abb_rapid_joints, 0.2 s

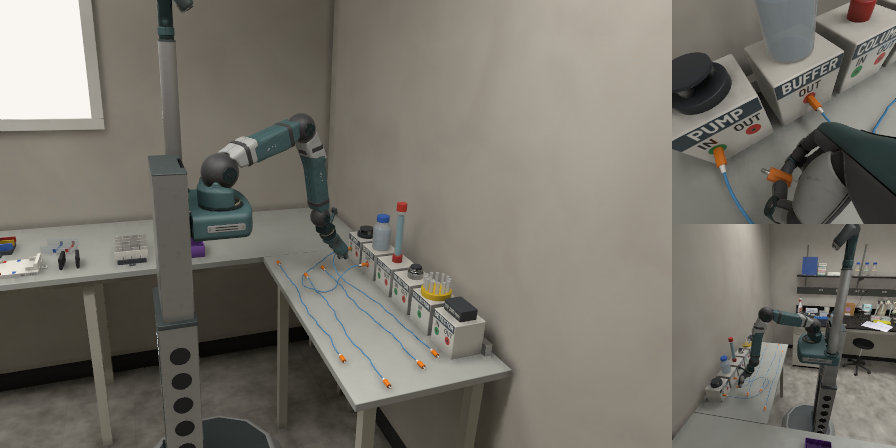R joints -23 65 104 -19 93, 560 250 63, 15 72 -68, 56 -63 -54, 1, tips 19 34 106, 19 57 107, 6 44 62. Torso joints 859. Camera -189 -1581 897, 35 87 -34, 93 -36 4
MoveAbsJ [-23.2,65.4,103.7,-18.7,92.9], vmax, fine, tool0;
g_MoveTo 1.3;
Set_thumb [19.0,34.5,105.7];
Set_index [18.7,57.3,107.3];
Set_middle [6.2,44.2,62.2];
Set_torso [859.4];

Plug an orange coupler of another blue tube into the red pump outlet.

MoveAbsJ [-24.0,65.4,102.4,-13.6,102.3], vmax, fine, tool0;
g_MoveTo 0.0;
Set_thumb [19.3,45.6,99.8];
Set_index [20.6,46.6,101.3];
Set_middle [6.2,43.7,62.6];
